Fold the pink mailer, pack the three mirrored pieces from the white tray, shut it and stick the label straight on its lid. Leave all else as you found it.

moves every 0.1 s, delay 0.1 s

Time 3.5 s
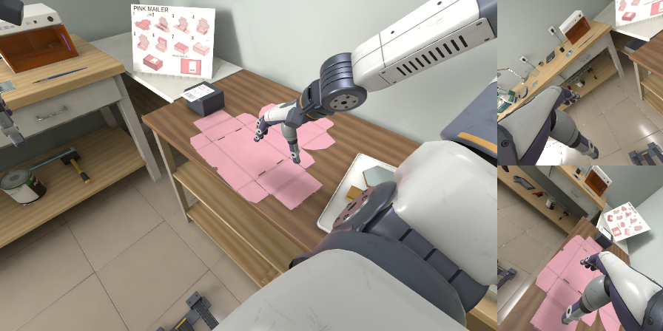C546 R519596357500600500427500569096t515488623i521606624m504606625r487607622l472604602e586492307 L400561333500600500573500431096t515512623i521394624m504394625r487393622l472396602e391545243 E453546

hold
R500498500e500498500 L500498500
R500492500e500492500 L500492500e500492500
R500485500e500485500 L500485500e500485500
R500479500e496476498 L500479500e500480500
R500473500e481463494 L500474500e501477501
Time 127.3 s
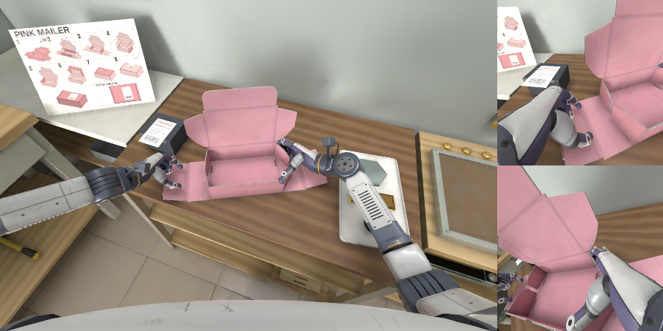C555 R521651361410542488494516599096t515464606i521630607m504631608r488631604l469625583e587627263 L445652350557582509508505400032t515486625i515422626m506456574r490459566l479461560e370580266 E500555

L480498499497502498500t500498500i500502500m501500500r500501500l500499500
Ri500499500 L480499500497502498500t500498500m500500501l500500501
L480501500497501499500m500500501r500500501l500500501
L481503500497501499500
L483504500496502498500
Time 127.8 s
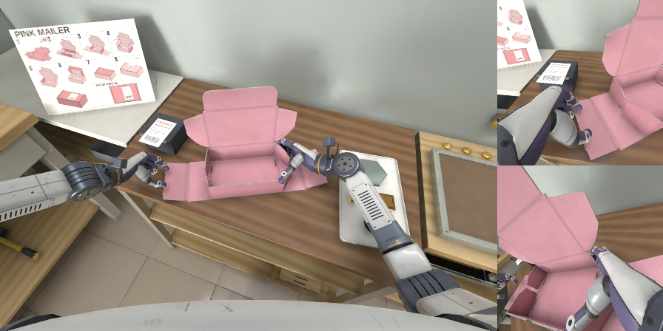C554 R521651361410542488494516599096t515464606i521630607m504631608r488631604l469625583e587627263 L435652349559581503506499400028t515483624i515424626m506456574r490460566l479461560e368569268 E500555

L485505501496502498500
Rt491504502 L486507502496502499500e510466531
L486510501494503498500e515472533
L490512500492504498500e516481530
Ri501499501 L499514498491504498500e516493526
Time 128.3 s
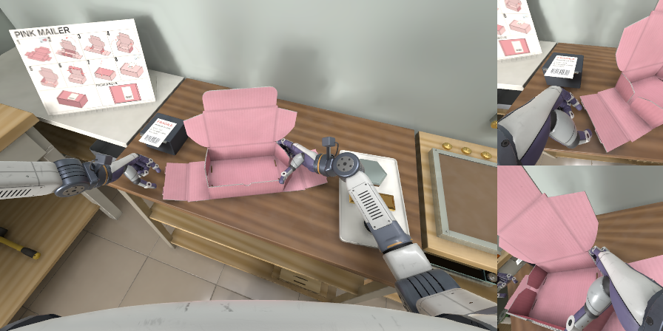C555 R521651361410542488494516599096t515464606i521630607m504631608r488631604l469625583e587627263 L428655350562578494501492400028t515483624i515424626m506456574r490460566l479461560e371556280 E500555

L506513498493504498500e512502518
L506507499496502499500e505502507
hold
hold
Rt491505503i500498502
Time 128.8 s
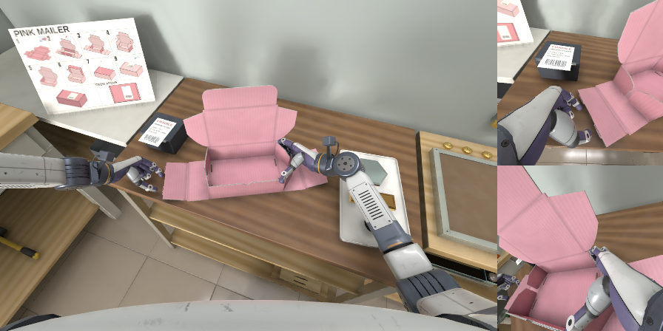C555 R521650361410542488494516599096t515463606i522630607m504631608r488631604l469625583e587627263 L429658348563576486497484401028t515483624i515424626m506456574r490460566l479461560e376554288 E500555

Ri499498502
Le497505495
Le494508490
Le494510490
Ri500498501 Le494510490
Le495508491
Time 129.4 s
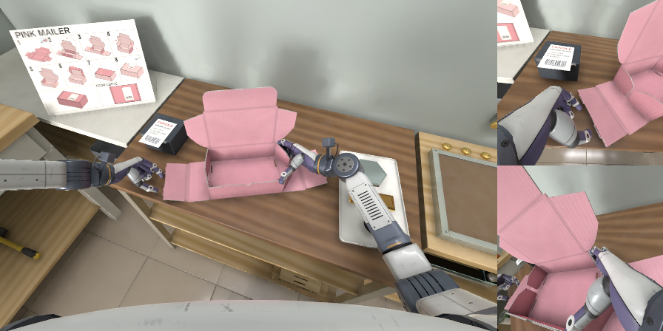C554 R521651361410542488494515599096t515464606i521630607m504631608r488631604l469625583e587627263 L430659349563576486497484401028t515483624i515424626m506456574r490460566l479461560e374557285 E500555

Le495509490
Le496509492
Le496509491
Rt490505503 Le497508493
Le497508492
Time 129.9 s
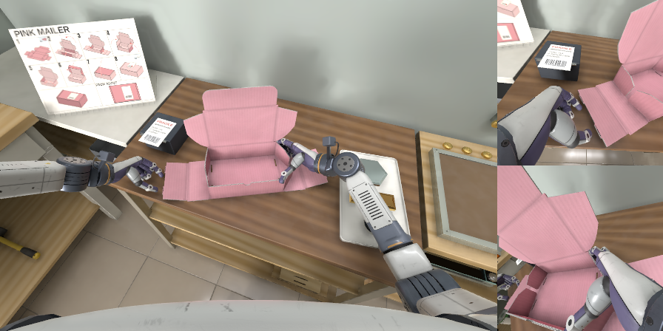C555 R521650361410542488494516599096t515464606i521630607m504631608r488631604l469625583e587627263 L430658349563576486497484401028t515483624i515424626m506456574r490460566l479461560e372561280 E500555

Le497510491
Le497510491
Le498509493
L500501499
L501501497500499500500e498504494
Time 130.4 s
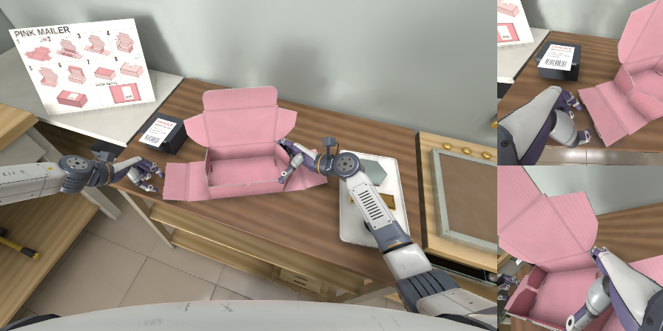C555 R521651361410542488494516599096t515464606i521630607m504631608r488631604l469625583e587627263 L430659349563576486497484401028t515483624i515424626m506456574r490460566l479461560e370566276 E500555

L509503498
L518503501
L521493502502502501500
L518480502505504502500
L515472501508506502500
